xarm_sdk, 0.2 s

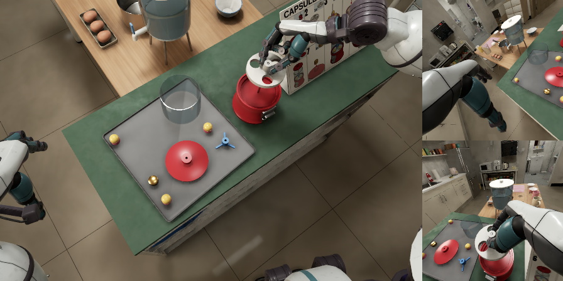R 725 116 243, -28 54 -79, 89 45 -1, 6, tips 22 41 153, 24 77 154, 9 56 79. L 492 696 325, 0 0 -100, -100 0 0, 119, tips 21 14 152, 30 -130 154, 6 -130 154. Camera 271 401 962, 34 -10 -93, -21 -98 3
right.set_servo_cartesian([724.6, 116.3, 242.5, -179.3, -37.7, 116.5])
right.set_gripper_position(40)
right.move_thumb(22.1, 40.8, 153.1)
right.move_index(23.9, 77.4, 154.1)
right.move_middle(8.7, 56.0, 78.9)
left.set_servo_cartesian([492.3, 696.4, 324.8, 180.0, 0.0, -90.0])
left.set_gripper_position(850)
left.move_thumb(21.4, 13.5, 151.9)
left.move_index(29.9, -129.6, 153.6)
left.move_middle(5.7, -130.1, 154.5)

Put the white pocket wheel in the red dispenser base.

right.set_servo_cartesian([724.6, 116.5, 202.6, -179.4, -37.8, 116.6])
right.set_gripper_position(0)
right.move_thumb(23.9, 50.5, 150.6)
right.move_index(25.2, 68.0, 151.5)
right.move_middle(8.7, 56.1, 79.0)
left.set_servo_cartesian([492.5, 696.3, 325.8, 180.0, 0.0, -90.0])
